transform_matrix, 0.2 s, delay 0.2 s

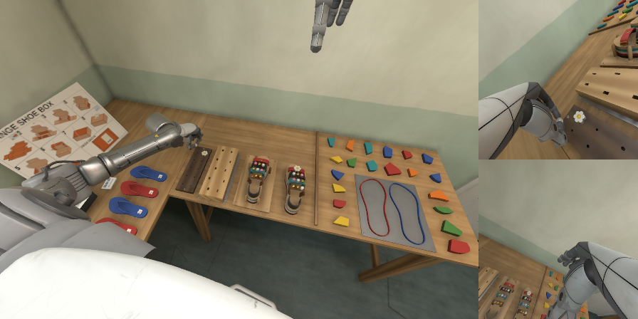R 546 70 623, 0 0 -100, 100 0 0, 104, tips 9 -10 133, 25 112 135, 7 113 135, -11 113 131. L 623 480 58, 6 -1 -100, -97 23 -6, 0, tips 18 -40 122, 19 -63 123, 7 -47 73, -11 -43 65. Base. Head 24 52. Camera 125 34 763, 56 25 -79, 41 -91 0
right matrix: 0.000 1.000 -0.003 0.546 1.000 0.000 -0.002 0.070 -0.002 -0.003 -1.000 0.623; gripper: 0.104; thumb: 0.009 -0.010 0.133; index: 0.025 0.112 0.135; middle: 0.007 0.113 0.135; ring: -0.011 0.113 0.131
left matrix: -0.232 -0.971 0.059 0.623 -0.973 0.232 -0.007 0.480 -0.007 -0.059 -0.998 0.058; gripper: 0.000; thumb: 0.018 -0.040 0.122; index: 0.019 -0.063 0.123; middle: 0.007 -0.047 0.073; ring: -0.011 -0.043 0.065
base: 0.000 0.000 0.000
head: 0.422 0.902

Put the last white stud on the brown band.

right matrix: 0.000 1.000 -0.004 0.545 1.000 0.000 -0.002 0.070 -0.002 -0.004 -1.000 0.623
left matrix: -0.233 -0.971 0.057 0.613 -0.973 0.233 -0.011 0.436 -0.003 -0.058 -0.998 0.125; thumb: 0.018 -0.046 0.119; index: 0.020 -0.057 0.120; middle: 0.007 -0.047 0.069; ring: -0.011 -0.044 0.062
